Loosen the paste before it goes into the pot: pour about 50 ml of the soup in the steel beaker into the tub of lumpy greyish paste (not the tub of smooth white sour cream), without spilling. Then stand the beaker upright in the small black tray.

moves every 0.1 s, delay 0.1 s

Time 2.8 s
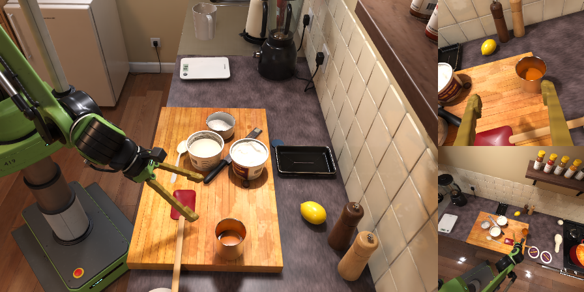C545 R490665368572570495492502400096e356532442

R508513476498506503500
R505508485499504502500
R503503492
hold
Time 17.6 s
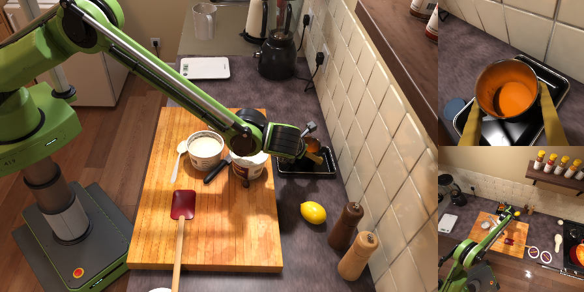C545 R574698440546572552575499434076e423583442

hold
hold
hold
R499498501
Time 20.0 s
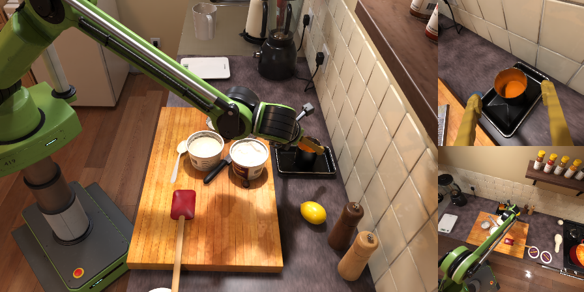C545 R564672430546572551575499434096e411568440

R491481490
R494488495
hold
hold
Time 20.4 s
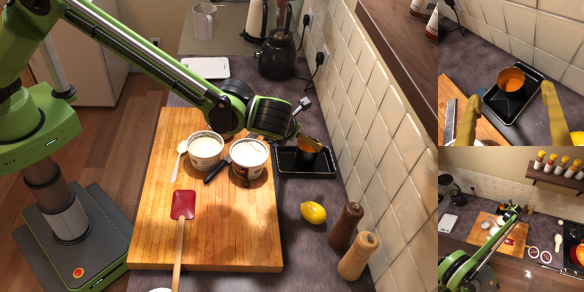C545 R560666425546572551575500434096e406563439

hold
hold
hold
hold
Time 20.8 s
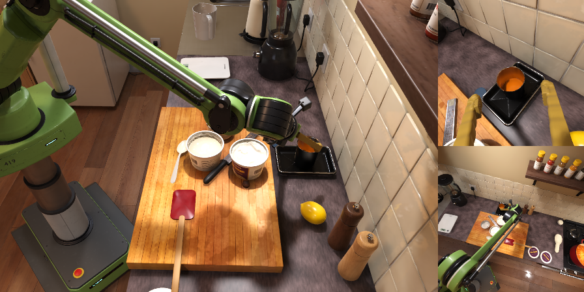C545 R561666425546572552575500434096e406563439

hold
hold
hold
hold
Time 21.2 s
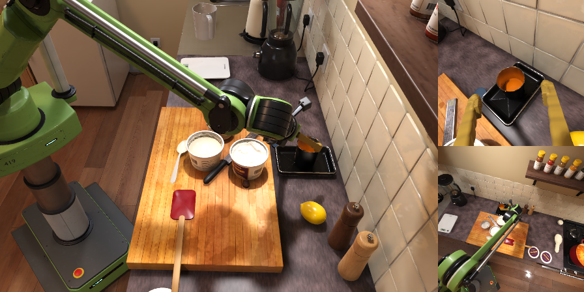C545 R561666425546572552575500434096e406563439

hold
hold
hold
hold
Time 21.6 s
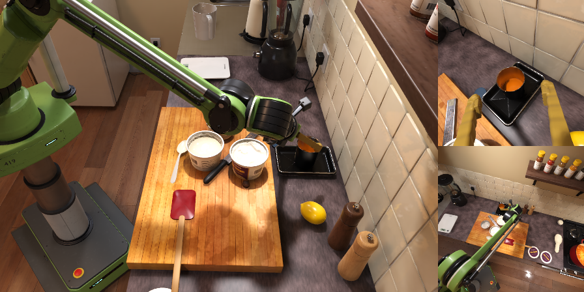C545 R561666425546572552575500434096e406563439

hold
hold
hold
hold
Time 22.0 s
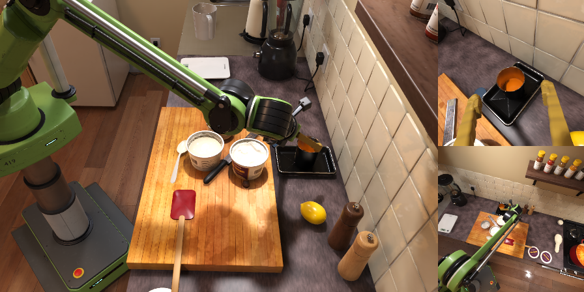C545 R561666425546572552575500434096e406563439

done
